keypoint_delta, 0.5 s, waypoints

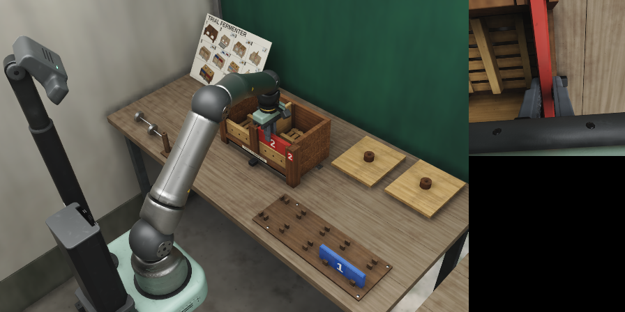R 31 1081 1312, 0 100 0, -74 0 -67, 14. Base. Camera 1234, -6 66 75, 100 9 0

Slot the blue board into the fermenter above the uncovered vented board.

R501478498516499514484499485 B500500500
